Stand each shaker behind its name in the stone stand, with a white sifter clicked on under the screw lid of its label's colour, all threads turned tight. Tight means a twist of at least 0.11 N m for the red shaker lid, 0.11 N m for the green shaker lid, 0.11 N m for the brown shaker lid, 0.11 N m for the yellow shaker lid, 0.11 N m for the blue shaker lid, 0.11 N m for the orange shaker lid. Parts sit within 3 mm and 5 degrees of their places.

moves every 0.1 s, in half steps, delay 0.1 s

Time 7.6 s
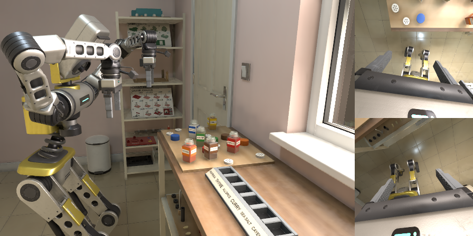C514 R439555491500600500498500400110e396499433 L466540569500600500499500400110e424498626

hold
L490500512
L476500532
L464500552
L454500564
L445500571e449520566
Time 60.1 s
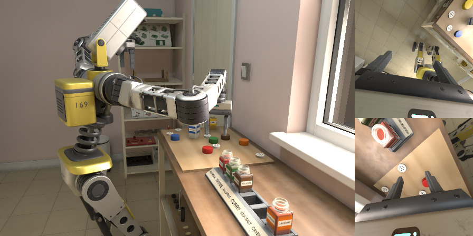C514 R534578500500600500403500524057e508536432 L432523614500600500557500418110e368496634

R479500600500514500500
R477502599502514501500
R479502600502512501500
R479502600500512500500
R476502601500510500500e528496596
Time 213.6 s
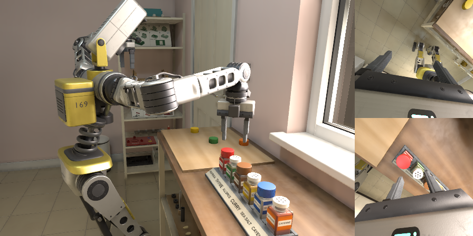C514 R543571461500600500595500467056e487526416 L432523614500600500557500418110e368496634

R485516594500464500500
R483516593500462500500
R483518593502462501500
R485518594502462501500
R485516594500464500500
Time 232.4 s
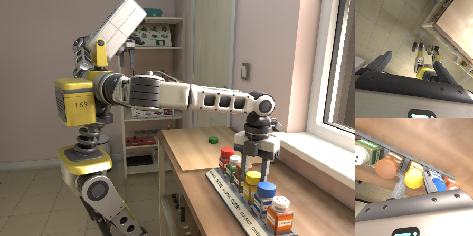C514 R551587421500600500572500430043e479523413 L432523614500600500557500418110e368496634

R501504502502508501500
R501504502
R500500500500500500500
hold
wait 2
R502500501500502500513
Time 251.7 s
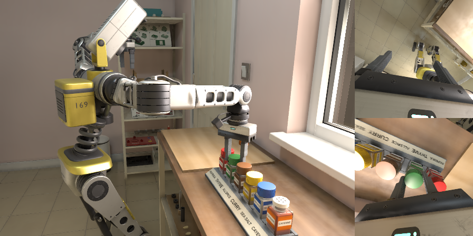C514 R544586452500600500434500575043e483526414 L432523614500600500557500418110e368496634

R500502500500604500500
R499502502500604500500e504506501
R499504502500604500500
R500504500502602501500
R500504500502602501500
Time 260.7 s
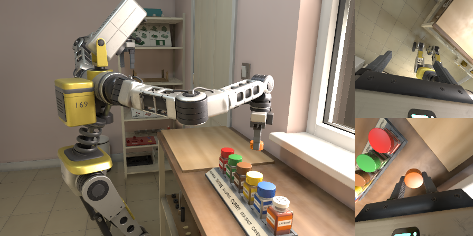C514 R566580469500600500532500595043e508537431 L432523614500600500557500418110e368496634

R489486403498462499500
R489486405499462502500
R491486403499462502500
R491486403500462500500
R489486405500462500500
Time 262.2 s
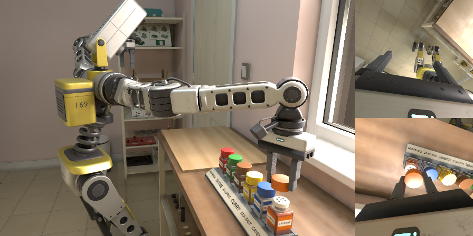C514 R557576391500600500435500576043e491529418 L432523614500600500557500418110e368496634

R500522494
hold
hold
hold
R501502502
R501504502
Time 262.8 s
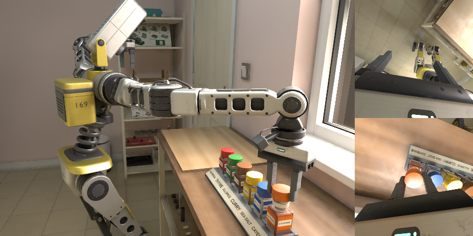C514 R557580390500600499433501574043e491529418 L432523614500600500557500418110e368496634

R501508502
R500510500
R500510500
R500510500
R500510500
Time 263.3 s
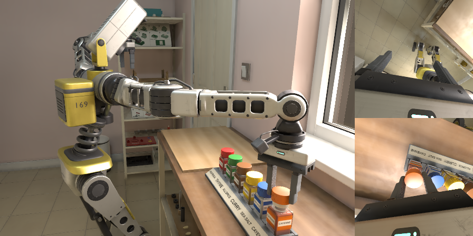C514 R558582390500600499433501574043e491529418 L432523614500600500557500418110e368496634

R500510500
R500510500
R500510500
R500510500
R500510500
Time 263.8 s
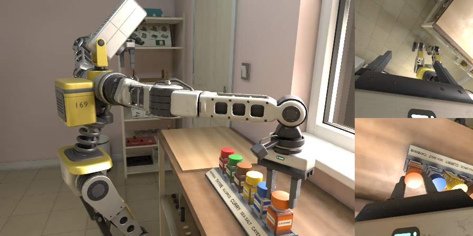C514 R558585390500600499433501574043e491529418 L432523614500600500557500418110e368496634

R500512500500498500500
R500516500
R502500501
hold
hold
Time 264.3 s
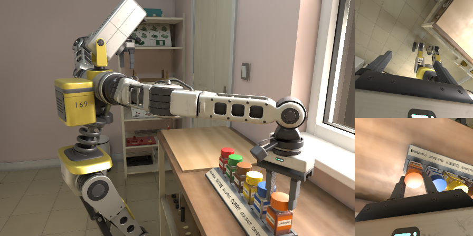C514 R558585390500600499433501574043e491529418 L431523614500600500557500418110e368496634

hold
R500500500500502500500
hold
R500502500500524500500
R500502500500568500500
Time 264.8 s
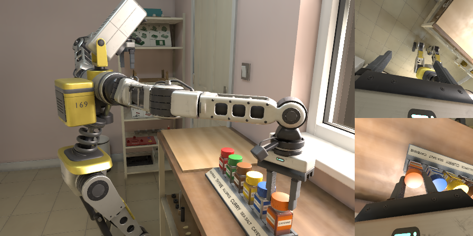C514 R558585390500600499433500574043e491529418 L432523614500600500557500418110e368496634

R500502500500598500500
R500502500500606500500
R500502500500608500500
R500502500500608500500
R500502500500608500500
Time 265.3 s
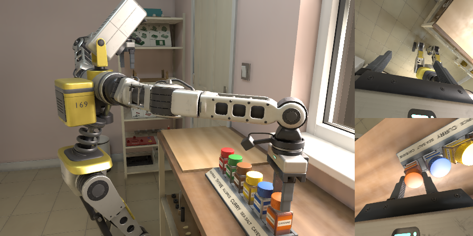C514 R558586390500600500513501599043e491529418 L432523614500600500557500418110e368496634

R500502500500608500500
R499502502500608500500
R499502502500610500500e499506498
R500502500502610501500
R500502500502608501500
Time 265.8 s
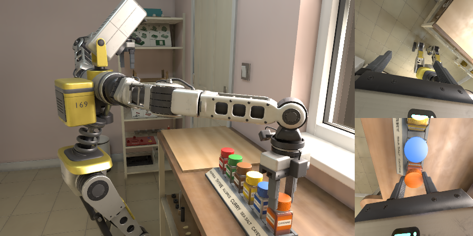C514 R557586390500600500592501539043e491529418 L432523614500600500557500418110e368496634

R499502502500608500500
R499502502500608500500
R501502502500608500500
R502502501500608500500
R500502500501584498500
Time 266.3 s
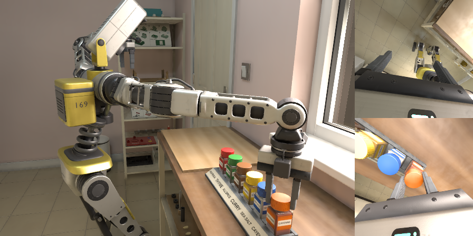C514 R557586390500600500580500440043e491529418 L432523614500600500557500418110e368496634

R500502500501540498500
hold
hold
R502502501502500501511
hold
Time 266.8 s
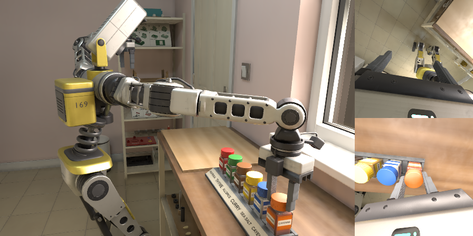C514 R557586390500600500552500414043e491528418 L432523614500600500557500418110e368496634

hold
hold
R498500499498492499500
R500500500498452499500
R500500500500412500500
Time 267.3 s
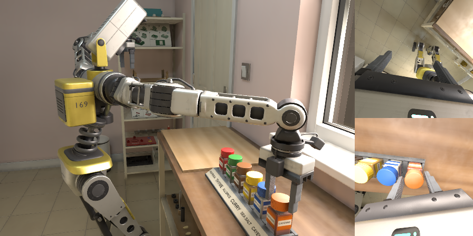C514 R557586390500600500554500416054e491528418 L432523614500600500557500418110e368496634

R500500500500396500500e502506499
R500500500500392500500
R500500500500390500500
R500500500500392500500
R500500500500392500500
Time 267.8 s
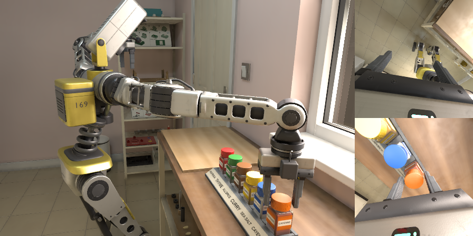C514 R557586390500600500600500495054e491529418 L432523614500600500557500418110e368496634

R500500500500392500500
R500500500500392500500
R500500500500392500500
R500500500500392500500e501506498
R501500498500392500500
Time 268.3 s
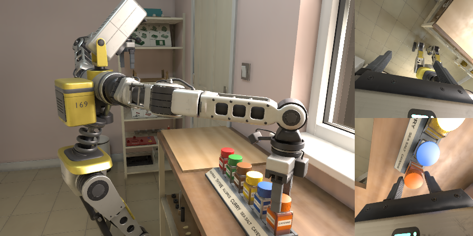C514 R557586390499600500555500584054e491529418 L432523614500600500557500418110e368496634

R500500500500390500500
R500500500500390500500
R500500500500392500500
R500500500500392500500
R500500500500392500500
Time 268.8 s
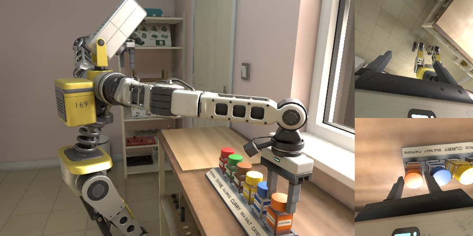C514 R557586390500600500455500589054e491529418 L432523614500600500557500418110e368496634

R500500500500392500500
R500500500500392500500e499506498
R500500500500392500500
R500500500500392500500
R500500500500400500500
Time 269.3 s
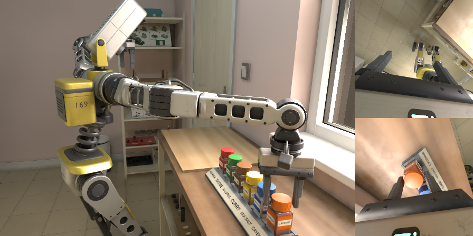C514 R558586390500600499400500506054e491529418 L432523614500600500557500418110e368496634

R500500500500438500500
R501500498500478500500
hold
hold
R499500502500502500460
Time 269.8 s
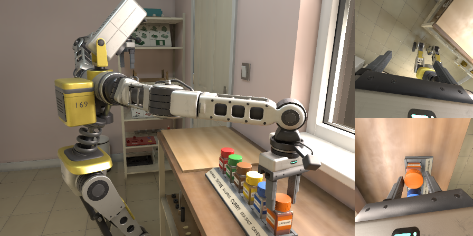C514 R558586390501600500409500459054e491529418 L432523614500600500557500418110e368496634

R499500502500500500460
R500500500500500500460
R500500500500500500490
R500500500500508500490
R500502500500544500490
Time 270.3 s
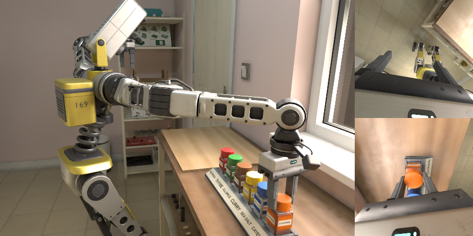C514 R557586390501600500409500459042e490529418 L432523614500600500557500418110e368496634

R500502500500584500500
R500502500500600500500
R500502500500602500500
R500502500500604500500
R500502500500604500500e502510499
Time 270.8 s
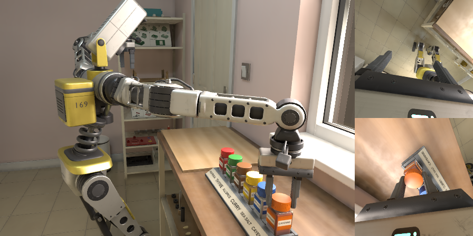C514 R557586390500600499405501530042e491529418 L432523614500600500557500418110e368496634

R500504500500602500500
R500504500500602500500
R500504500500604500500
R499504502502604501500
R499504502500602500500
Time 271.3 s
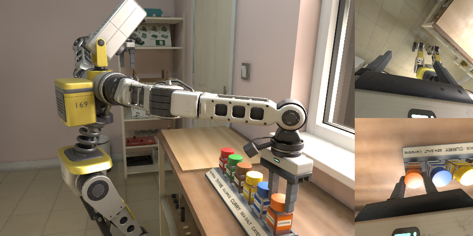C514 R557586390500600499473501596042e491530418 L432523614500600500557500418110e368496634

R499504502500602500500
R499504502502604501500
R499504502502604501500
R501504502500602500500
R501504502500602500500
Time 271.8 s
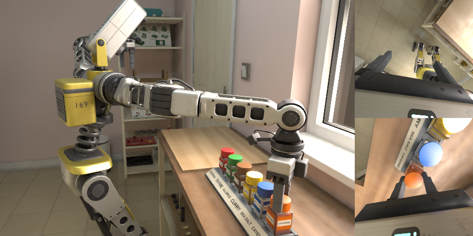C514 R557587390500600500566500575042e491529418 L432523614500600500557500418110e368496634

R501504502502604501500
R501504502502604501500
R501504502500602500500e496504499
R501504502500602500500
R501504502500602500500
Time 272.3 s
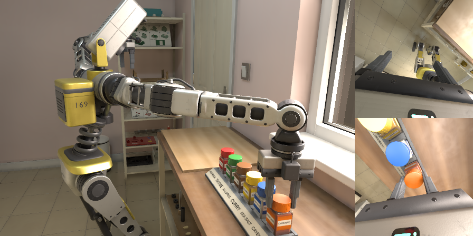C514 R557587390500600500599500486042e491529418 L432523614500600500557500418110e368496634

R501504502501604498500
R502504501501604498500
R502504501502596501500
R502504501502560501500
R501504502500526500490
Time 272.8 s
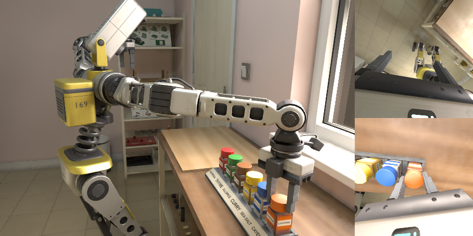C514 R557587390500600500546500411044e491528418 L431523614500600500557500418110e368496634

R499504502500508500490
R500504500502504501490
hold
hold
hold
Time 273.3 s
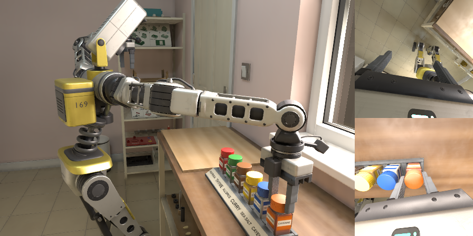C514 R558587390501600500537500407043e491528418 L432523614500600500557500418110e368496634

R500500500500500500500
hold
hold
hold
R500500500500500500513
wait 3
R500494500500502500500
R500478500
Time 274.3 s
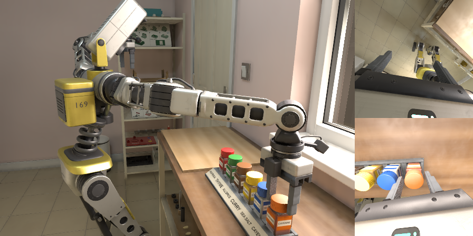C514 R558587390501600500537500407056e491528418 L432523614500600500557500418110e368496634

R498460501
R494442505500496500500
R489432509500488500500
R481430515500478500500
R472432523500470500500
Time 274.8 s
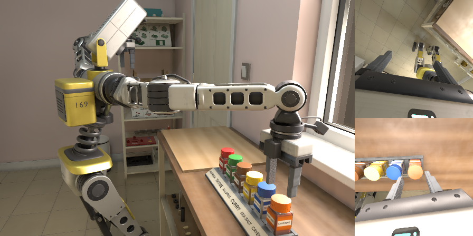C514 R556574391501600500540500409056e489526417 L432523614500600500557500418110e368496634

R466440532501468502500
R460448536501470502500e456484485
R460454536500472500500
R464462531500474500500e459476490
R472470525502480501500e468470497
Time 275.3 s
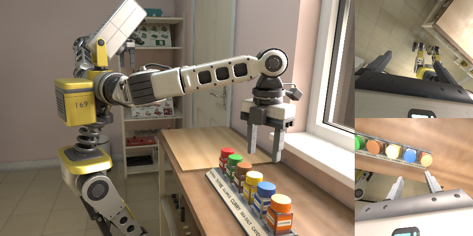C514 R547558400500600500565500424056e478520413 L432523614500600500557500418110e368496634

R482480518502488501500e481474501
hold
hold
hold
hold
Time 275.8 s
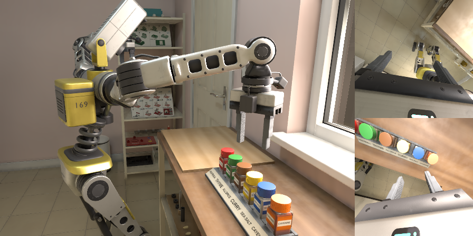C514 R543554403500600500572500431056e473515413 L432523614500600500557500418110e368496634

hold
R500500500
hold
hold
hold
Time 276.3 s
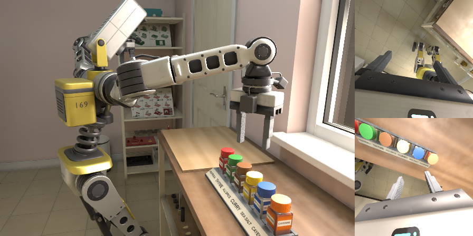C514 R543554403500600501572500431056e473515413 L432523614500600500557500418110e368496634

hold
hold
hold
hold
hold
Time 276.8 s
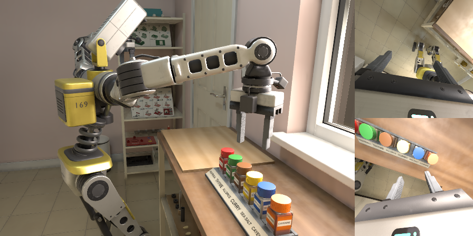C514 R543554403500600501572500431056e473515413 L432523614500600500557500418110e368496634

done
